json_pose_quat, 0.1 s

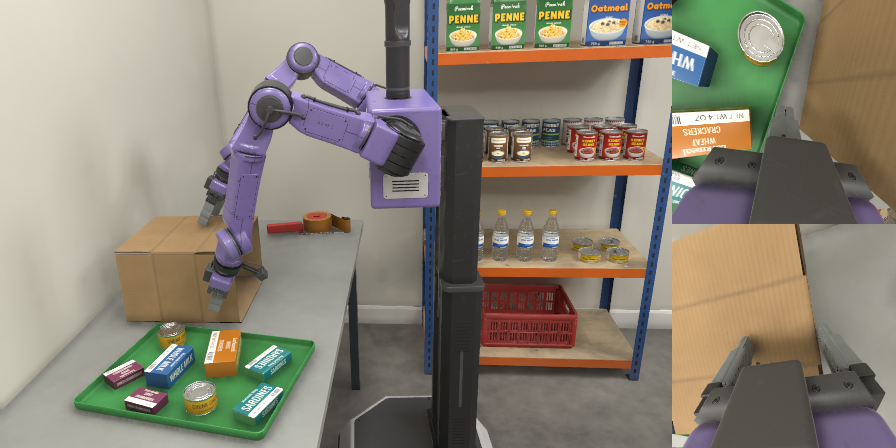R 602 -102 220, 48 3 -88, -8 -99 -8, 94. L 528 214 91, 37 -20 -91, -8 -98 19, 0. Base. Camera 154 1501 777, 4 -94 -35, -100 -3 -4
{"right": {"position": [0.602, -0.102, 0.220], "rotation": [0.029, -0.968, 0.050, -0.244], "gripper": 0.094}, "left": {"position": [0.528, 0.214, 0.091], "rotation": [0.100, 0.976, -0.024, 0.191], "gripper": 0.000}, "base": [0.000, 0.000, 0.000]}

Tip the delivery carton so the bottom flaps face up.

{"right": {"position": [0.603, -0.102, 0.217], "rotation": [0.025, -0.968, 0.049, -0.243]}, "left": {"position": [0.524, 0.219, 0.091], "rotation": [0.088, 0.979, -0.026, 0.184], "gripper": 0.005}}
